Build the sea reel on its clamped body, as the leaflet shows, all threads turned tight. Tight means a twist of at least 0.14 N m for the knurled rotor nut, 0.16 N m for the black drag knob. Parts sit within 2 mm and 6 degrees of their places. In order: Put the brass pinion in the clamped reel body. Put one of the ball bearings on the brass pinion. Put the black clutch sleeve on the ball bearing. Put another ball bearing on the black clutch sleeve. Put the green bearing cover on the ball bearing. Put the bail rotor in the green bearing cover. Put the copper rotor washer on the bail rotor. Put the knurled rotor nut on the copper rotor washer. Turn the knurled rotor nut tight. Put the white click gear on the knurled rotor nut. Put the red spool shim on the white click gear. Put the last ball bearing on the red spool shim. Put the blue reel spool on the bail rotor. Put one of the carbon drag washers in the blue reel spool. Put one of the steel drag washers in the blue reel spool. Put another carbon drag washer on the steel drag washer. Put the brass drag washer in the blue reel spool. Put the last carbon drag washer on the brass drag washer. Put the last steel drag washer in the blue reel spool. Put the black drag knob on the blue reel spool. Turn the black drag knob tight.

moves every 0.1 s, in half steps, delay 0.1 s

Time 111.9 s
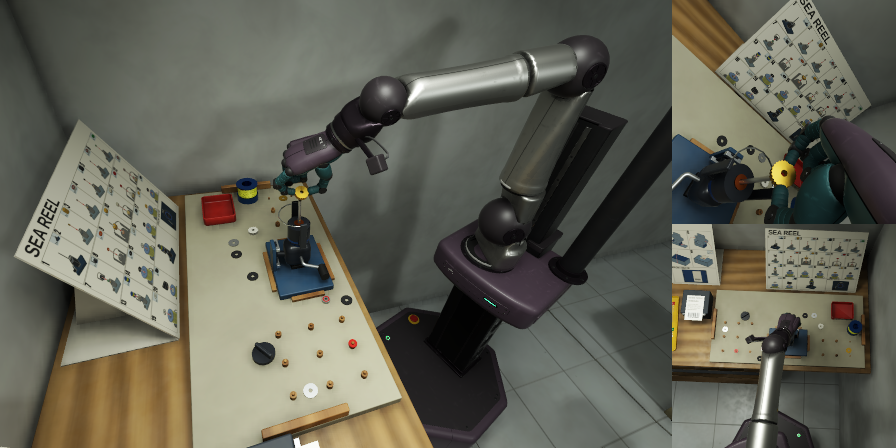C540 R495601391491597521403496475011t518528606i518564608m507546562r490542556l478542551e611537412

R497500507447492482500
R499500508449492482500
R497502507455494483500
R498500506465494486500
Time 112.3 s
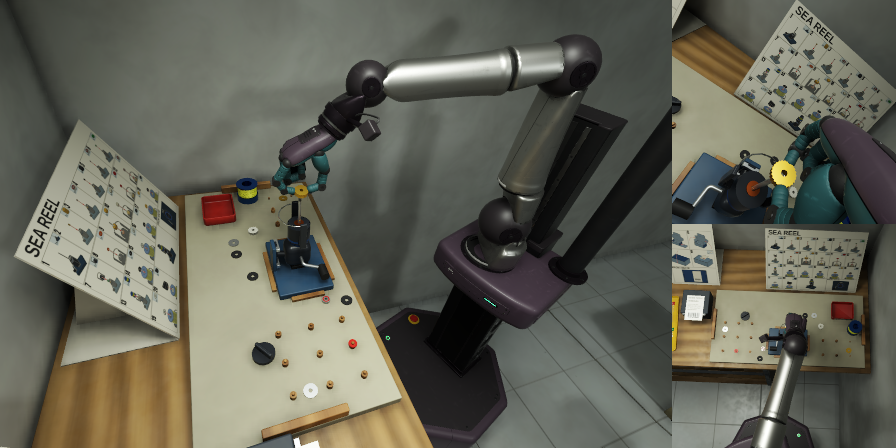C540 R495601392502600491404499471011t518528606i518564608m507546562r490542556l478542551e606537413

R499500504478496491500
hold
hold
hold
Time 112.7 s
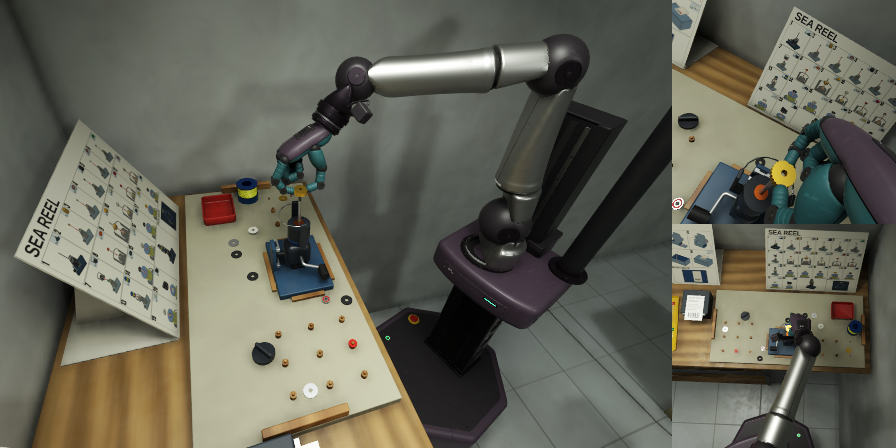C540 R495601392507598479405500469011t518528606i518564608m507546562r490542556l478542551e604538414

hold
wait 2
R502498501t499502498r500501499
hold
R503498499
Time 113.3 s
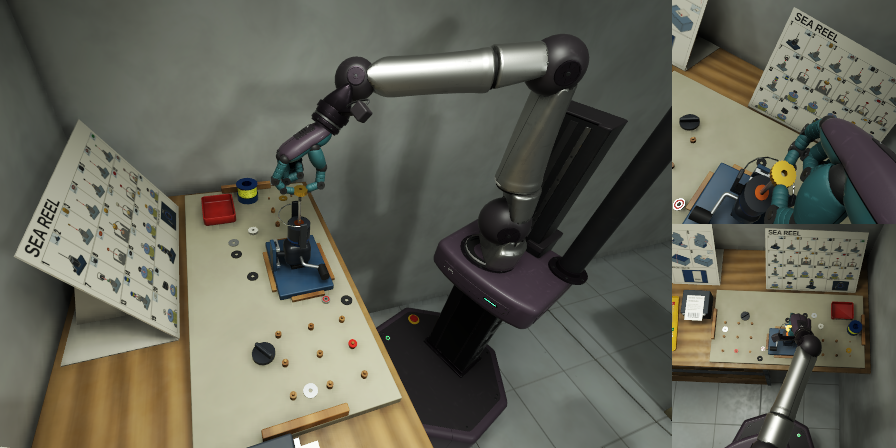C540 R495601392507597479405500469011t517529606i518564608m507546563r490543556l478542551e604538414

hold
hold
R500502500498500495500
R500504500495500492500e485502511
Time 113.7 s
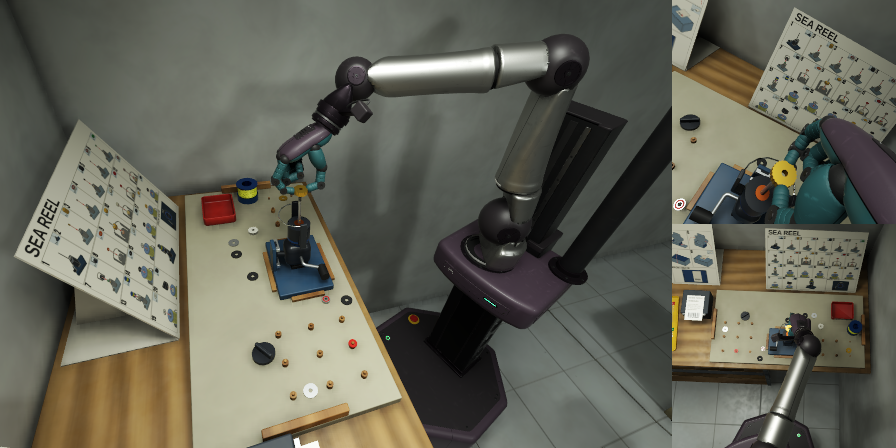C540 R495601391507597479405500469011t517529606i518564608m507546562r490543556l478542551e604538414

R499506502495500492500
R501508503
R501508503
R502510501
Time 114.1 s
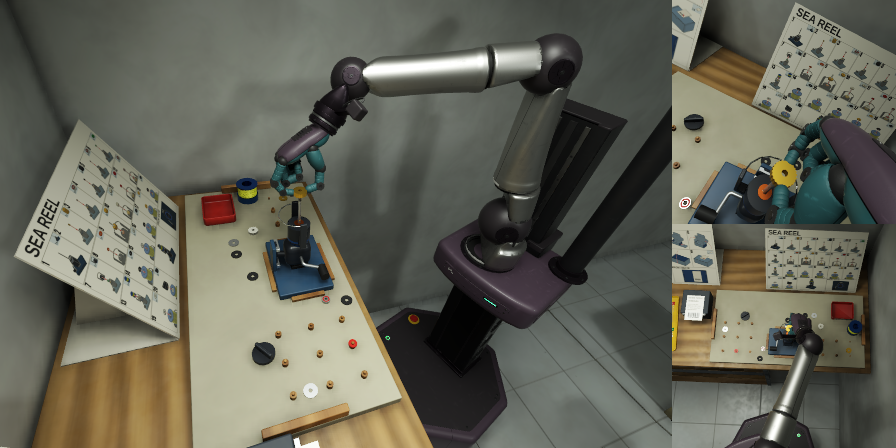C540 R495603391511597476405503469011t517529606i518564608m507546563r490543556l478542551e602538415

hold
hold
hold
hold
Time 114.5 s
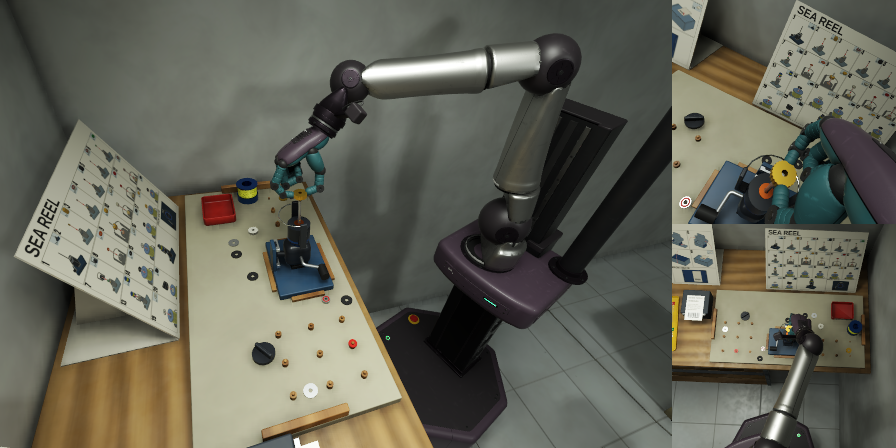C540 R495604391511597476405504469011t517529606i518564608m507546563r490543556l478542551e601538415

R502508501
R502520501
R502536501
R502548501
R502548501
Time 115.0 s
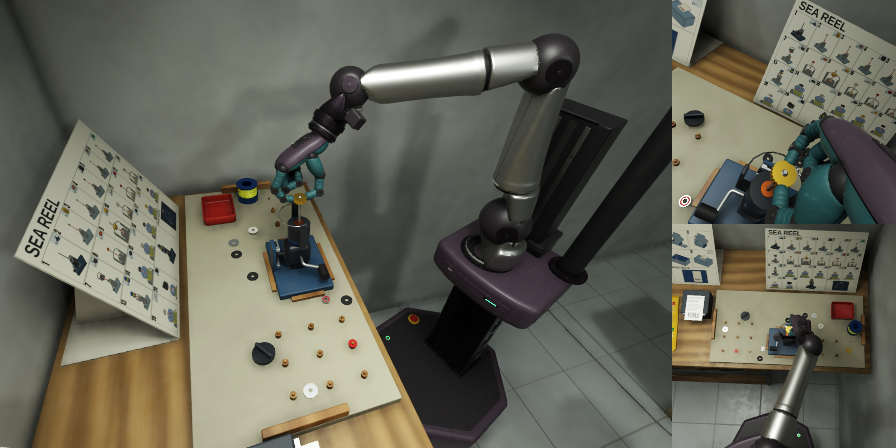C540 R495608391511597476405504469011t517529606i518564608m507546562r490543556l478542551e600538416

R502542501t499501499i500496498
R502526501t500501500i500499500
Rt500499500i500501500
Rt500497500i500503500
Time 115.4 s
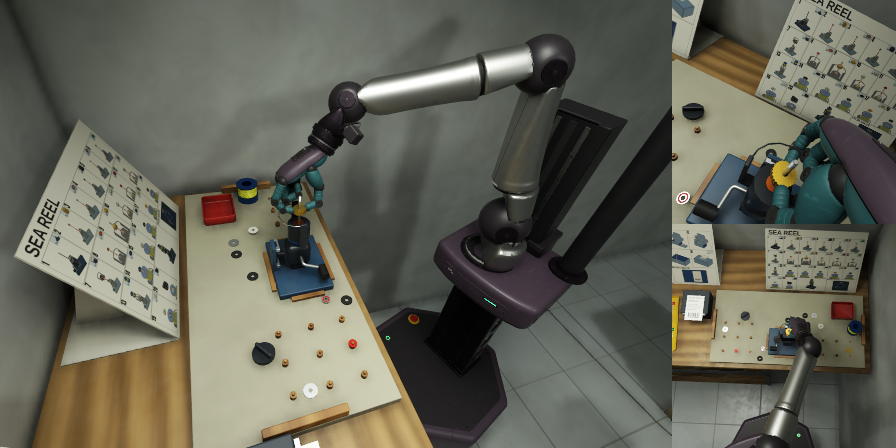C540 R495613391511597476405504469012t517528606i517565608m507546562r490543556l478542551e599538416

Rt500494500i500504500
R502500501t499493500i499506499m500499505r500498504l500499502
Rt499496500m500499506r500499504l501498505
Rt500499500m500500506r500498507l500499504
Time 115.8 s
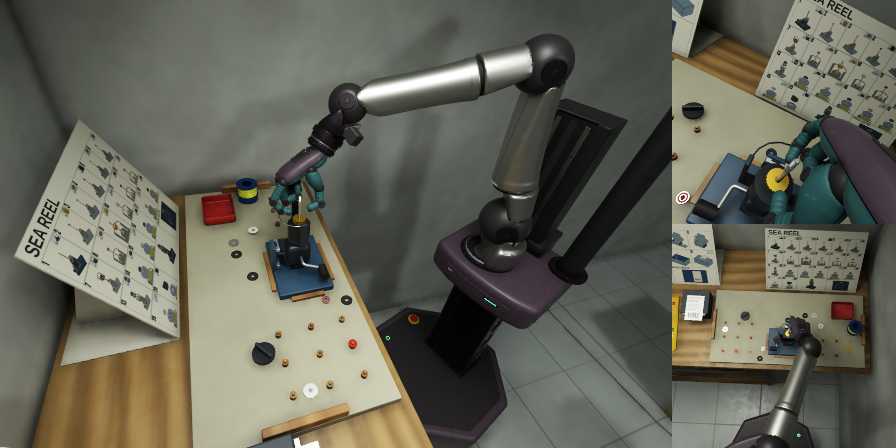C540 R495614391511597476405503469022t516521606i517571607m507544566r490541559l478540553e599538416

R502496501m500500506
R502484501m500499505r500500504l500500502
R502468501m500499504r500500502
R502454501r500500502
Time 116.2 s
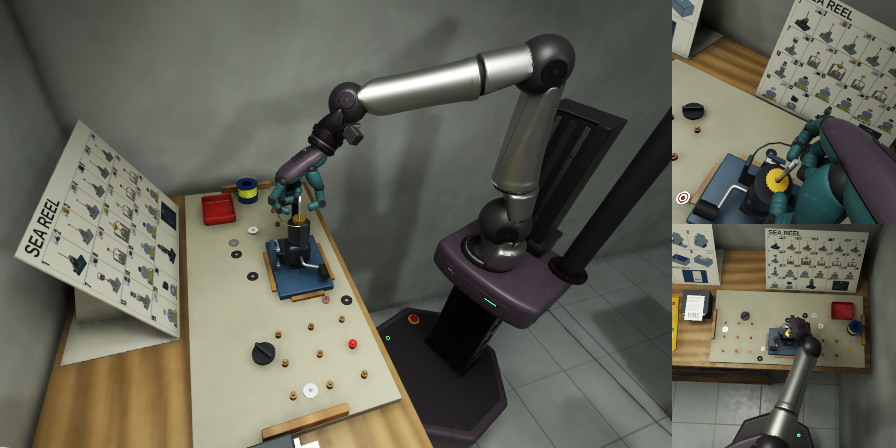C540 R495612391511596476405504469021t517522606i517572607m507544573r490541564l478540557e600538416

R501448503m500500501r500500502l500500502
R501458503
Rr500500501
Rl501500501
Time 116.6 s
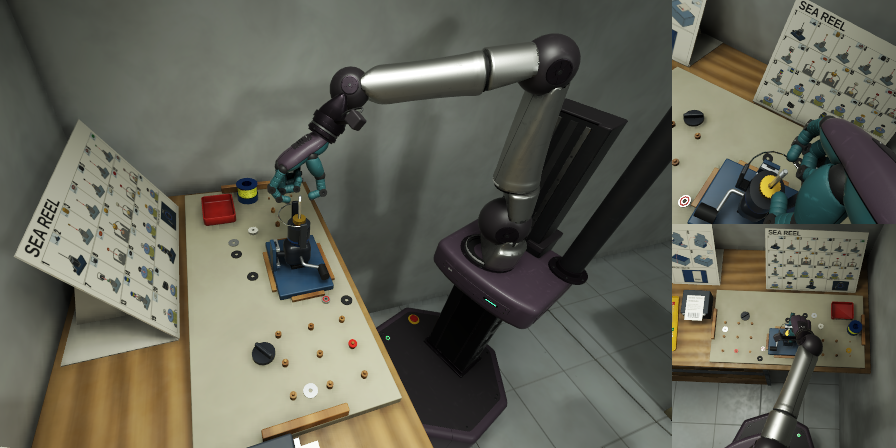C540 R495606391511597476405503469021t517522606i517572607m506544574r490541566l478540558e601538415

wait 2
Rl500499501
Ri500500501
Rt500498504i499503506
Rt501490514i498513515
Rt502478517i498526516
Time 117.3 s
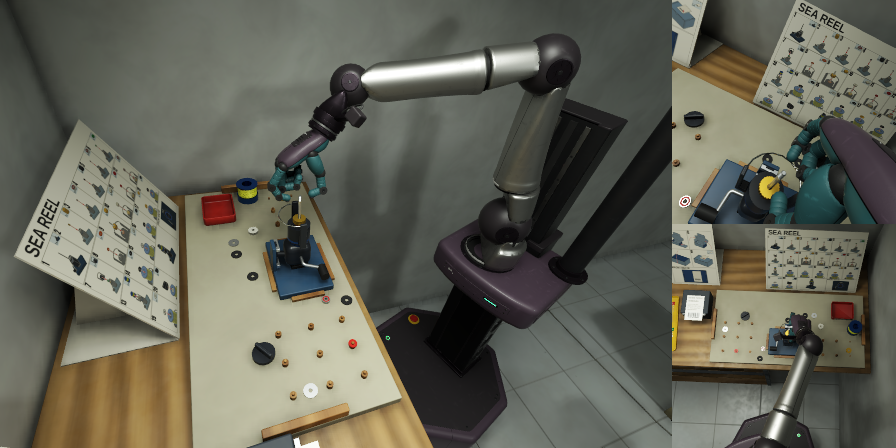C540 R495605391511597476405504469023t517521608i516574611m506544574r490540566l478539560e601538415

Rt498470512i500528509
Rt499477504
Rt498488500i501508499
Rt499495499
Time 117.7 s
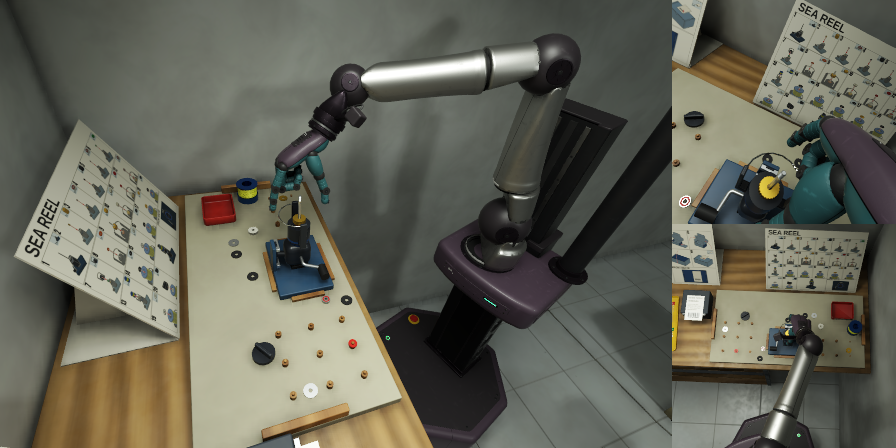C540 R495605391511597476405504469066t516493624i515604624m506544574r490540566l478539560e601538415

hold
Rt499509501i500494502
R502498501500496500500t500512501i500488502
R500500500502490501500t500513501
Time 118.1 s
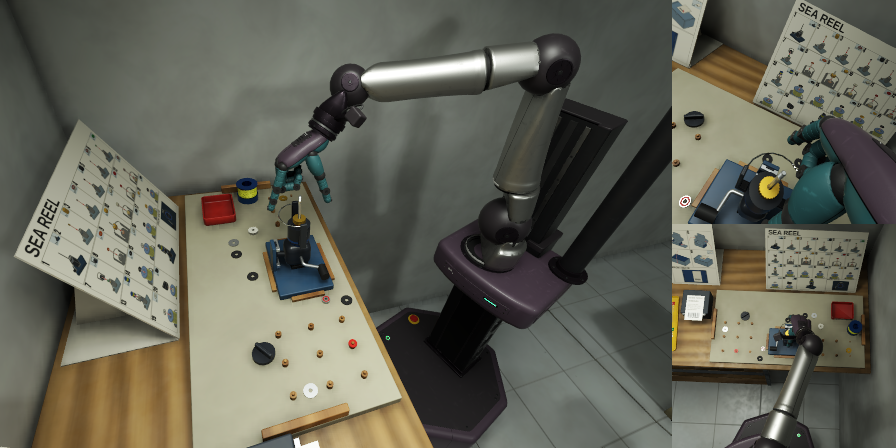C540 R495605391511597476405504469066t515493624i515603625m506544574r490540566l478539560e601538415

R500500500503482503500t500511500i500488500
R501500498505474504500t500512500i500490500
R501500498505466504500t500512500i500489500
R501502498506460507500t500513500i500489500
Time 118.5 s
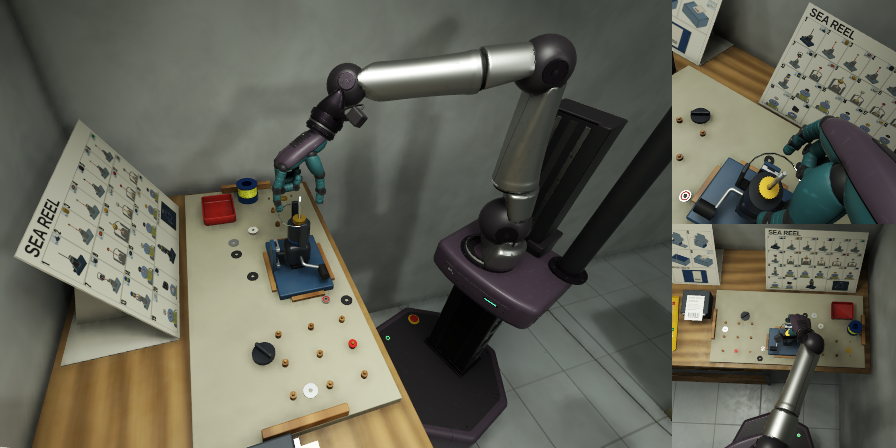C540 R495605391512597480409503458040t515510625i515585626m506544574r490540566l478539560e599538416

R500504500506456507500t500511500i500490500
R500502500505454508500t500509500i500489500
R501502498505452508500t500501500i500496500
R501502498505452508500t500504499i500493499r500500499l501500499
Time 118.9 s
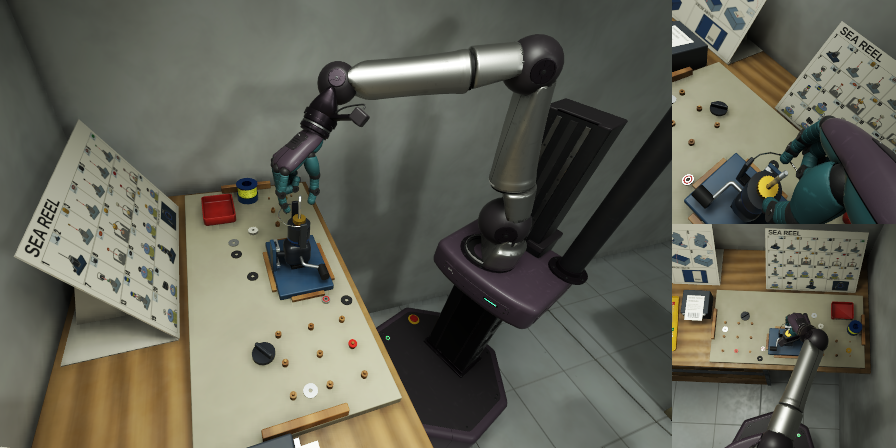C540 R495606391513598485420501440023t515521625i515574626m507544574r490540566l478539560e596539418

R503502499505452510500t500502500i500495500r500499500l501500500
R503502499505452510500t500504500r500499500
R503502499505452510500t500503499i500496499r500500501
R502502501505452510500t501513497i501487497m500500498r500501498l500501498
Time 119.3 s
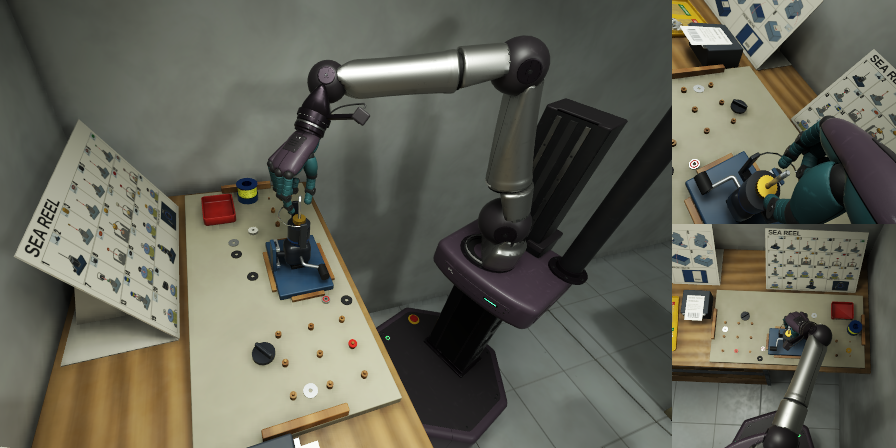C540 R495606391510599492441500420017t515524624i515568625m507544574r490540566l479539560e590541420

R502502501503456510500t500501500i499500500m500500501r500501500l500501500
R502502501501462509500i499504501
R502500501500470506500r500500501l500500501
R503502499500476504500
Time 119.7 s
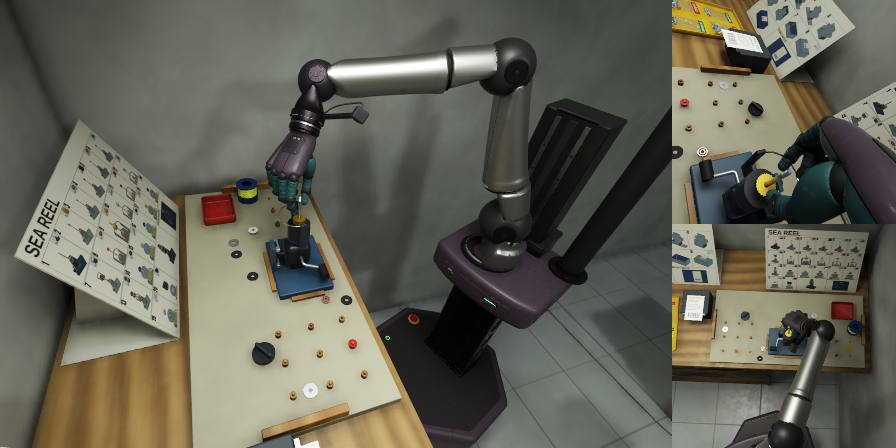C540 R495607391507600495459498409015t515526624i515568625m507544575r490541566l479540560e586543422

R503506499i500501500
R502514501
R502524501
R502534501
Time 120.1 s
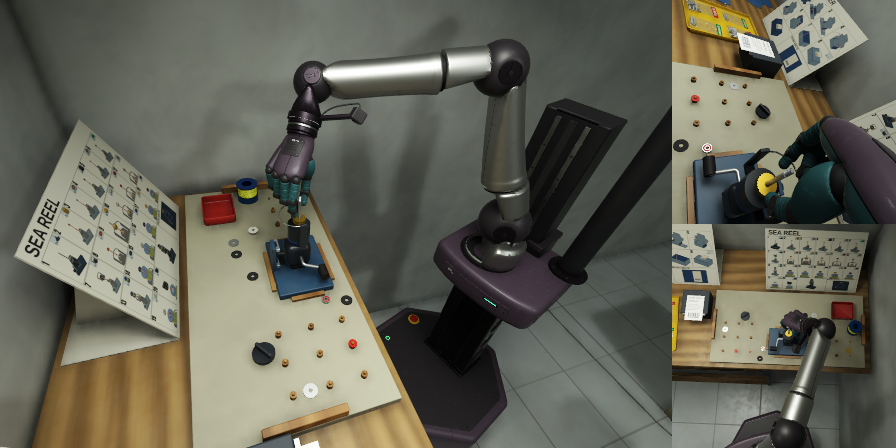C540 R495609391506600496465498406016t515525624i515569625m507544575r490541566l479540560e584543423

R502534501
R502530501t500504500i500496500
R502520501500502500500t500505499i500495499m500500499r500500499
R502510501500510500500t500503500i500497500r500499500
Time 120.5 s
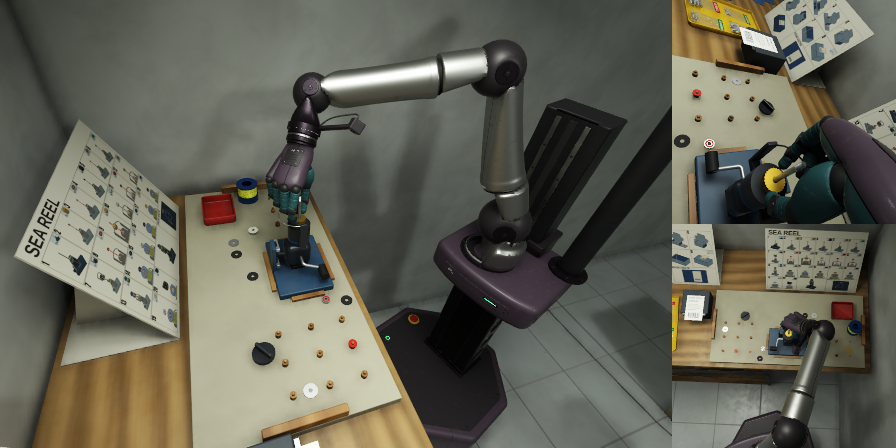C540 R494613391506600496465498406014t515527624i515567625m507544575r490540566l479540560e583544423

R504504501500542500500t500506499i501494499r500500499l500500499
R504500501500578500500t501513497i502488497m500500497r500500497l500500497
R506498502500608500500t502519494i503482494
R507498503499624502500t502516495i502486495m500500497r500500497l501501497
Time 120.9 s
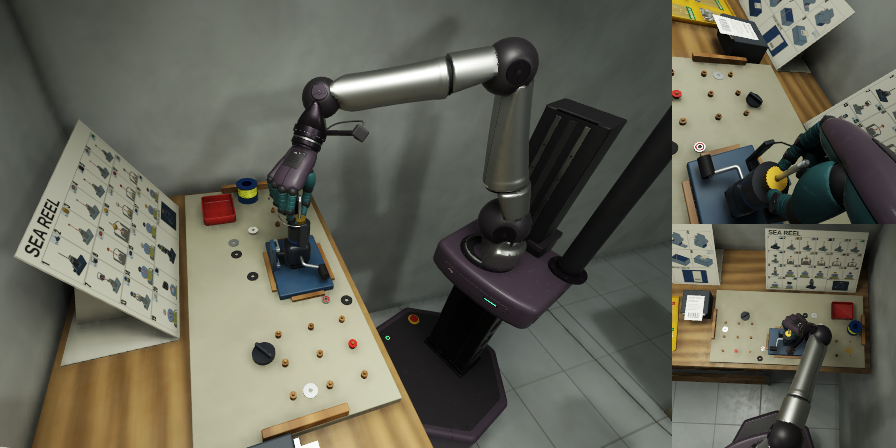C540 R495614391505600494438499422010t514529624i516564625m507544572r490540563l478540557e591541420

R507498503499622502500t503514496i501487496m500500497r500500497l501501498
R506498502501612503500t504512497i501489497m500500497l501501498
R506498500501604503500t504510498i501489497m500500497r500500497l500500498
R504498500501598503500t504509498i502490497m500500497l500500498e542494469
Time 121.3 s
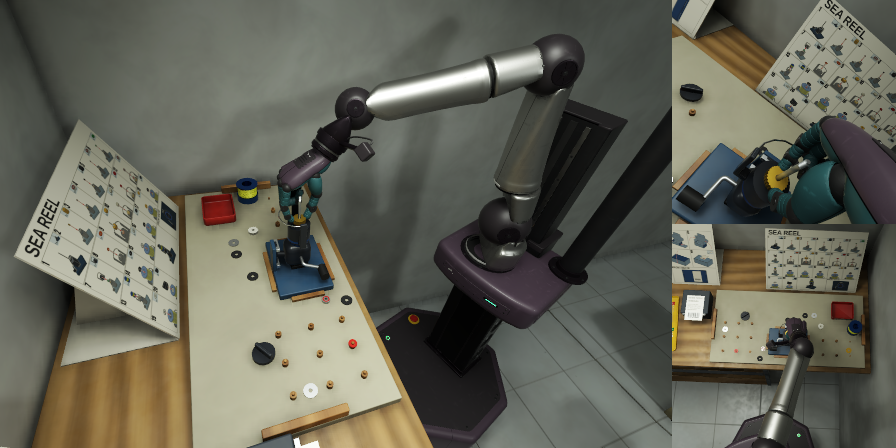C540 R495615391502600493404500472009t514530624i515565625m507544568r490540560l479541555e604537413

R505498498499594502500t503508499i501491498m500500497r500501497l500500498
R505498498499592502500t502506499i501492498m500500497l500501498
R503498499501596503500t502505499i501493499m500500497r500501498l500501498
R503498499501600503500t502504499i501493499e482504469
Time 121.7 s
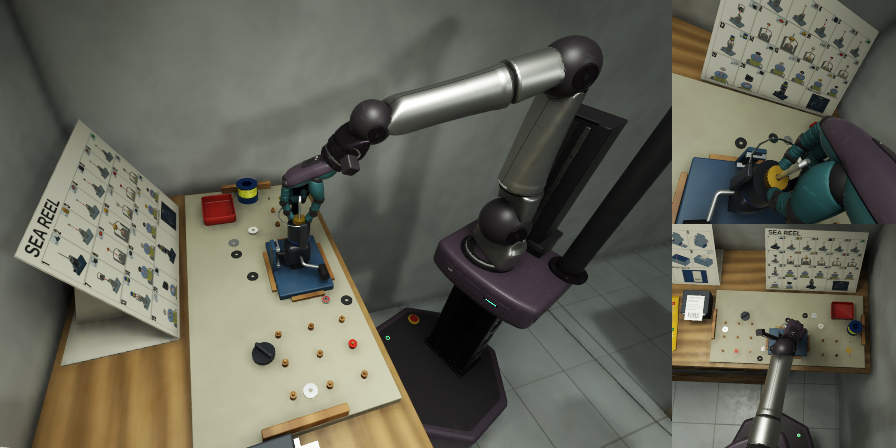C540 R496614391498600493402500521010t515530624i515566625m507544564r490541557l478541552e607537410

R501498498503586503500t501502499i500497499m500501500l501500500
R500498500503560503500t500499500i500500499m500500502r500500501l500499501
R500498500501514503500t500498500i500502500
R499498502502466501500t500497500i500503500
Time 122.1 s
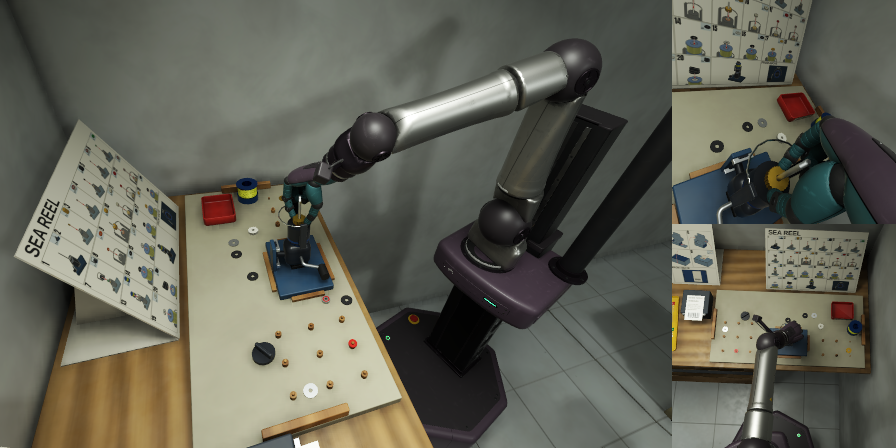C540 R495614391494600495416498554012t514529624i515567625m507544565r490541558l478541552e604538406

R500498504500428500500
R500498504500410500500t500498500i500501500m500500501r500500501l500500501
R498496506499406502500t501498500m500499504r500498503e511498526
R496496505501408503500m499500506r500498503l500500502
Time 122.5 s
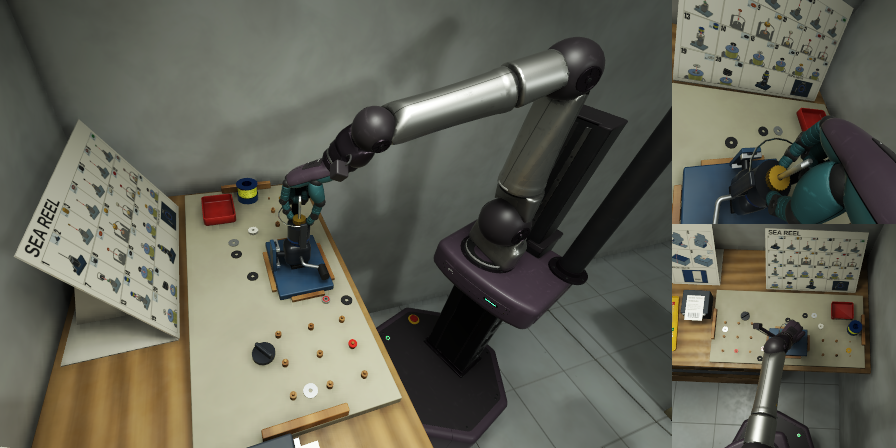C540 R496615391498600493401500517015t514526624i515569625m507544567r491541559l478541553e607537409

R496496505500408504500r500498503e483502532
R495496502499406504500m500500502r500500502
R497496503499400504500m500500502r500500502l500500502
R496496500497386501500m500500502r500500502
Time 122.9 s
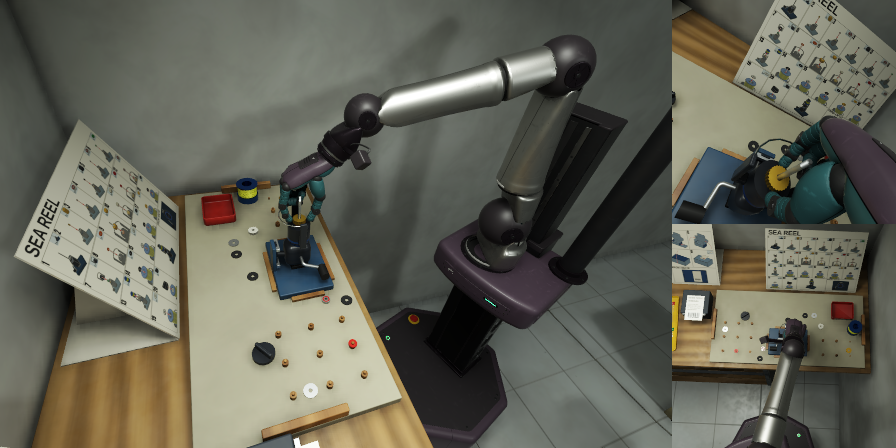C540 R495615391502600494405499469016t515525624i515569625m506543571r491539562l478541555e604538413

R496496499497376501500m500500502e412520556
R495496496497368501500m500500502r500501503l501499503
R496496499497374503500t500501500i500498500l501498503
R499496502496408500500t500505500i500494499m500501500l501499502
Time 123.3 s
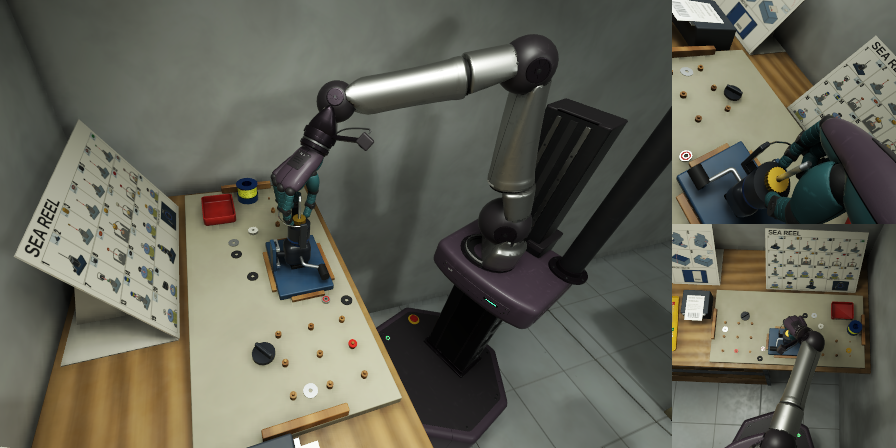C540 R495614391505600496444499417016t515525624i515569625m506543574r491540565l479539558e590541421

R501498503497456501500t500503500i500496500m500500501l500500501
R504498501498520499500t500506499i501493498m500500499r499500499
R506500500500574500500t501513496i502487496m500500497r500500497l500500498
R508500501500610500500t502518494i503482494m500500497
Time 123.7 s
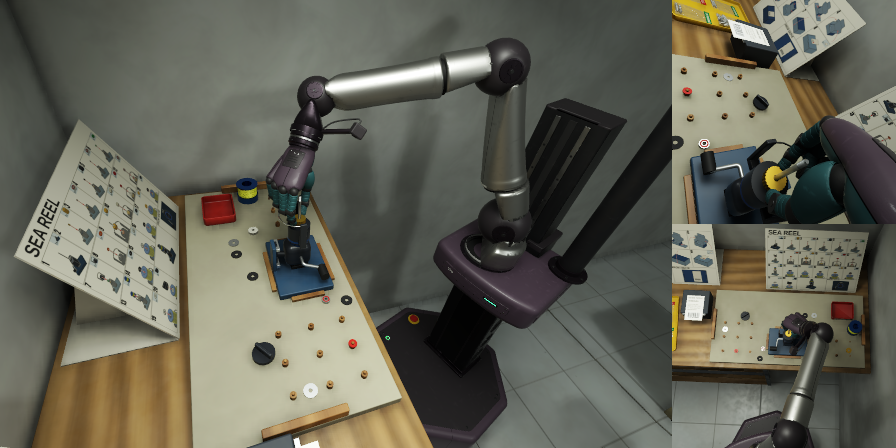C540 R494614391505600495449498414010t515529624i516564625m507543573r490540565l478539559e588542422

R507498503500624500500i502484495m500500497r500500497l501501497
R507496503497620501500t504519494i503483494m500500497r500500497l501501497
R506498502499612502500t504518495m500500497
R506498500499604502500t504516496i502484495m500500497r500500497l500500498
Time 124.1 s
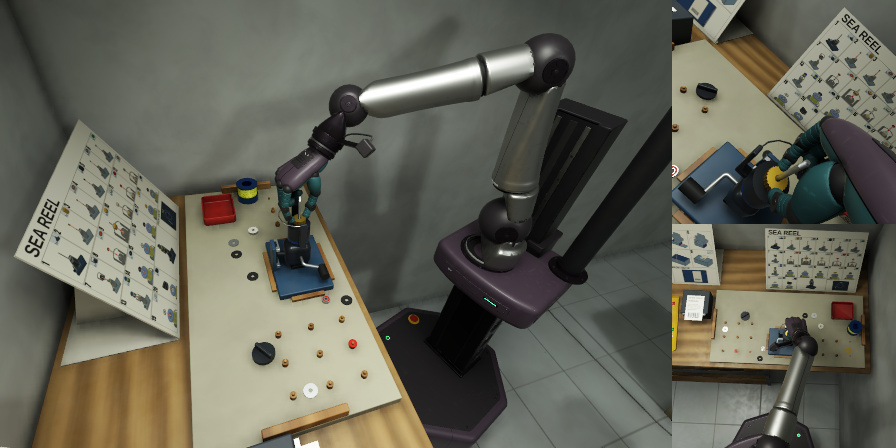C540 R495615391502600493408499461009t514530623i517564625m507544569r490540561l479540555e602538415

R507498498499598502500t504515496m500500497r500500497l500500498e542496465
R505498498499594502500t504513497i501486496m500500497l500500498
R505498498499594502500t504510497i501488497m500500497r500501498l500501498
R503498497501600503500t503508498i501490497m500500497l500501498
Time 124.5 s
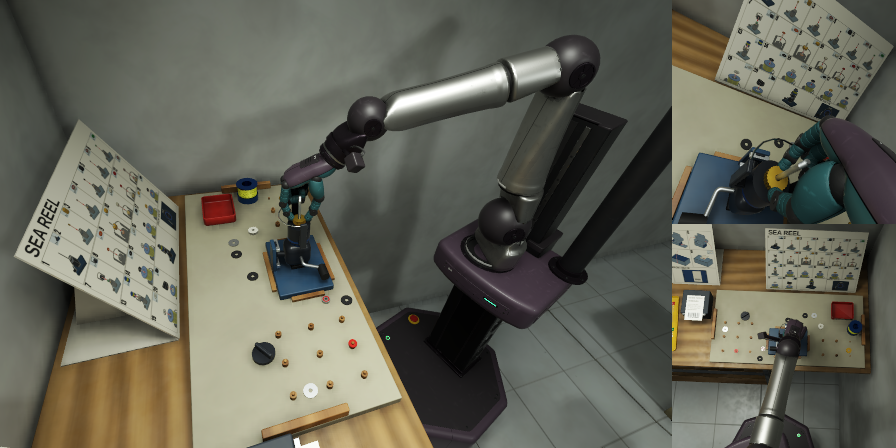C540 R495615391499600492400500510009t514531624i515565625m507544565r491540558l479540553e607537410

R503498497501602503500t503506499i501492498
R501496498503584503500t501503499i501496499m500501500l500499500
R501496498503556503500t499500500i501500500m500500502r500499501l500499501
R500496500503530503500t500497500i500502500
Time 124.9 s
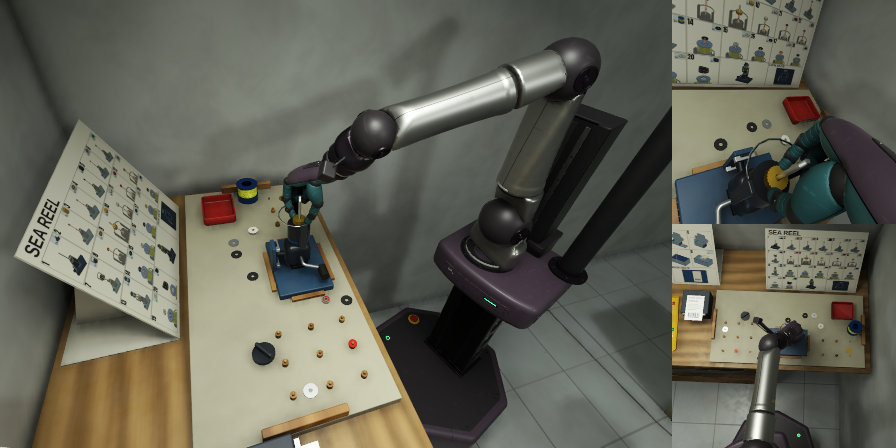C540 R496614391495600494415499553011t514530624i515566625m507544564r491541558l478540552e604538407

R500498500502514501500i500502500
hold
hold
Rt500498500m500500504r500500502l501499503
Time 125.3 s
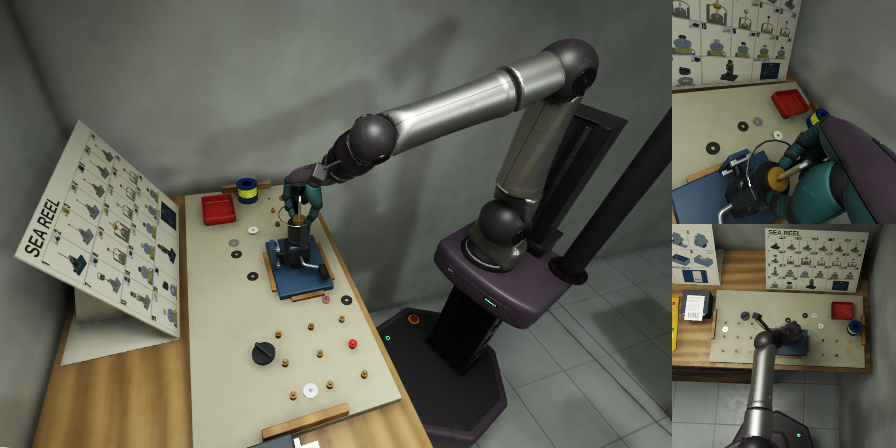C540 R495614391494600495418498558013t514527624i515568625m507544565r491540558l478540553e603538407

Rm500500506
Rt501498500i500501500m500500506r499501505
R501500503500478500500m499500505r500500504l500500502
R500500504500448500500m499500502r500500502
